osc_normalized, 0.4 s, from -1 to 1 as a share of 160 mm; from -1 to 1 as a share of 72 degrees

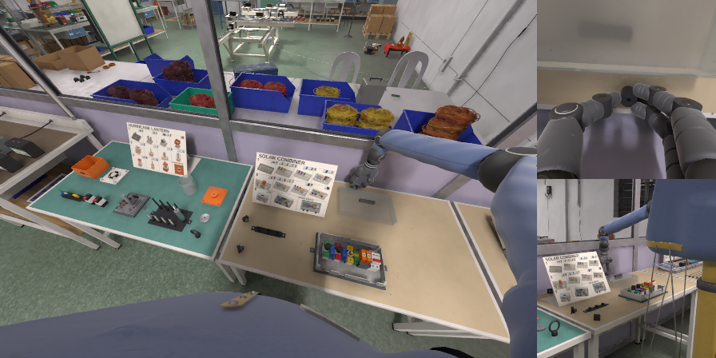R 919 -350 35, 1 0 -100, 0 100 0, 15, tips 0 -19 176, 15 18 178, -15 18 178. Base. Camera 134 12 907, 62 16 -77, 24 -97 -1

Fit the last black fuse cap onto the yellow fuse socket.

[-0.019, 0.001, 0.203, 0.000, 0.000, 0.000, 1.00, 0.000, 0.007, -0.004, 0.000, 0.000, 0.000, 0.000, 0.000, 0.000, 0.000, 0.000, 0.000]
